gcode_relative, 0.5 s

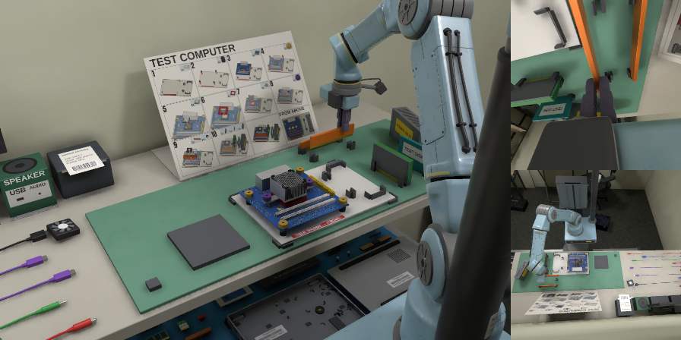R 571 -223 94, 0 0 -100, 100 -3 0, 5. Base. Camera -257 564 625, 73 -46 -50, -55 -84 -2

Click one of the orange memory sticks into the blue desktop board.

G91 G1 X-66.9 Y91.2 Z70.9 A0.0 B0.0 C0.0 S0.0
